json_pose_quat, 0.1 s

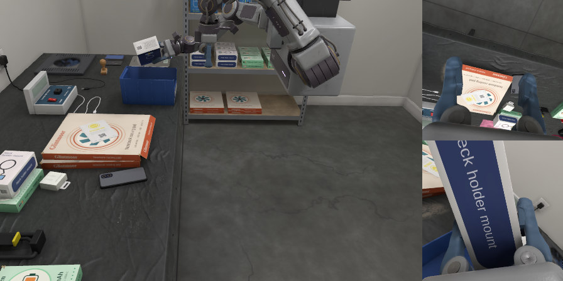R 524 -390 227, 86 50 -7, 37 -53 77, 59. L 308 -47 326, 0 0 -100, 0 100 0, 72. Base. Camera 376 1086 726, -7 -84 -53, -100 6 4
{"right": {"position": [0.524, -0.390, 0.227], "rotation": [0.120, 0.559, 0.471, 0.671], "gripper": 0.059}, "left": {"position": [0.308, -0.047, 0.326], "rotation": [0.000, 0.000, 1.000, 0.000], "gripper": 0.072}, "base": [0.000, 0.000, 0.000]}

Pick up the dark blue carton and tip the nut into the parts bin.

{"right": {"position": [0.524, -0.398, 0.220], "rotation": [0.079, 0.565, 0.420, 0.706], "gripper": 0.057}}
